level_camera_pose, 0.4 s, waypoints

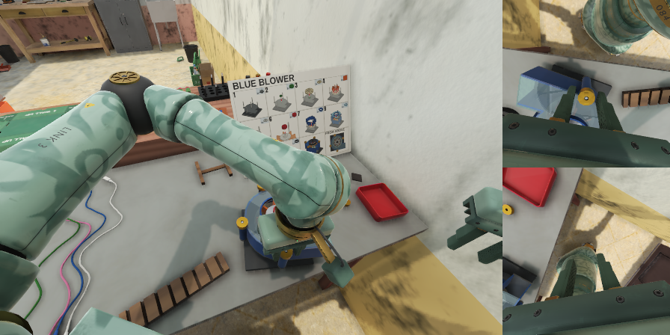R 390 351 138, 0 100 0, 84 0 -54, 34. L 69 393 150, 0 100 0, -97 0 -23, 34. Base. Head 15 46. Camera 526, 0 72 70, 100 0 0
R598588285500600500584500446034 L517598288500600500403500477034 B500500500 E500500

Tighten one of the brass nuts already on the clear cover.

R598588284 L517598287500600500456500410034
